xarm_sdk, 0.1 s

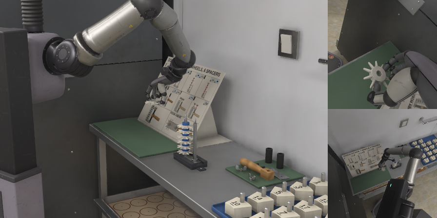R 358 -244 159, -24 5 -97, 19 98 0, 17, tips 14 19 90, 14 60 92, 6 37 54, -8 35 48. Base. Camera -977 -1277 593, 78 58 -26, 60 -80 0
arm.set_servo_cartesian([357.6, -243.9, 159.3, -180.0, -14.3, 168.9])
arm.set_gripper_position(180)
arm.move_thumb(14.0, 18.6, 90.0)
arm.move_index(14.3, 59.6, 91.5)
arm.move_middle(5.6, 37.1, 53.9)
arm.move_ring(-8.2, 35.4, 48.2)
base.move(0.0, 0.0, 0.0)

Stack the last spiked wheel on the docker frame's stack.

arm.set_servo_cartesian([332.8, -323.1, 172.8, -180.0, -15.0, 172.4])
arm.set_gripper_position(26)
arm.move_thumb(13.8, 20.8, 89.0)
arm.move_index(15.0, 54.5, 90.1)
arm.move_middle(5.6, 37.1, 53.8)
base.move(-0.1, 0.0, 0.0)
